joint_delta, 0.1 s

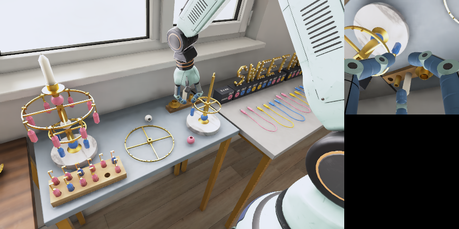R joints 1 28 104 -21 42 -13, 472 -68 150, -1 -24 -97, 89 45 -12, 49, tips 0 -19 146, 17 9 147, -52 30 146. Torso joints 270. Base. Camera -16 363 574, 63 -46 -62, -54 -84 7

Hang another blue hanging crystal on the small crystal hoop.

R424489523456507550501i500500500m500500500
